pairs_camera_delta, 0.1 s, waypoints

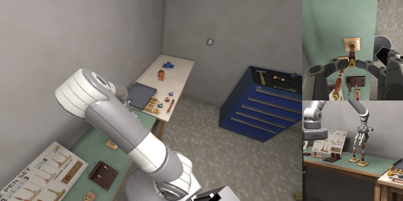R -192 147 897, 0 69 73, 85 39 -36, 15, tips 0 -22 158, 30 108 170, 0 17 159, -30 100 175. Base. Camera 1834, 0 -69 -73

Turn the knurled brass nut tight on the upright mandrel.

position x=+0 y=+1 z=+0 rotation rx=+0.0 ry=+18.1 rz=+18.7 grip=-15 thumb thumb_x=+0 thumb_y=+7 thumb_z=-3 index index_x=+0 index_y=+0 index_z=+0 middle middle_x=+0 middle_y=-11 middle_z=-5 ring ring_x=+0 ring_y=+0 ring_z=+0 | base forward=+0 left=+0 turn_left=+0.0
